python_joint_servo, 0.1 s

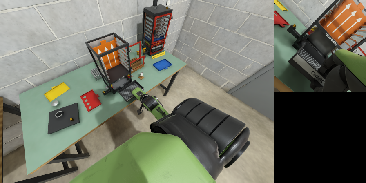R joints -22 17 128 -49 5, 417 -228 791, 34 -16 -93, 94 12 32, 14, tips 13 34 123, 23 62 126, 6 63 126, -10 38 59. Torso joints 668. Base. Head -33 57. Camera 109 -38 1410, 46 -30 -84, -54 -84 0
arm.servo_j([-0.385, 0.290, 2.229, -0.859, 0.091])
arm.gripper.move(0.014)
arm.move_thumb(0.013, 0.034, 0.123)
arm.move_index(0.023, 0.062, 0.126)
arm.move_middle(0.006, 0.063, 0.126)
arm.move_ring(-0.010, 0.038, 0.059)
torso.move(0.668)
base.move(0.000, 0.000, 0.000)
head.move(-0.573, 0.995)

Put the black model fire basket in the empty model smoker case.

arm.servo_j([-0.361, 0.208, 2.211, -0.833, -0.004])
arm.gripper.move(0.000)
arm.move_thumb(0.016, 0.050, 0.118)
arm.move_index(0.022, 0.052, 0.122)
arm.move_middle(0.006, 0.053, 0.122)
arm.move_ring(-0.010, 0.038, 0.058)
